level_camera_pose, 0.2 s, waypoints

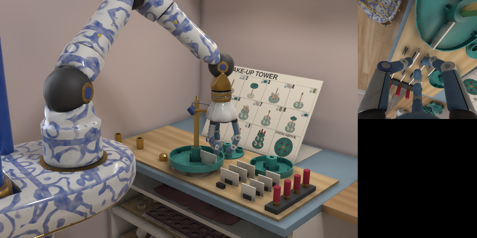R 126 510 1291, 3 100 -3, 71 0 70, 24, tips 0 -20 146, 17 10 146, -17 10 147. Camera 626, 0 31 95, 100 0 0
R531627573503600497571500570024t500500500i500500500m500500500

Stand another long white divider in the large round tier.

R536634570509599491571500571024t500501500m501499500
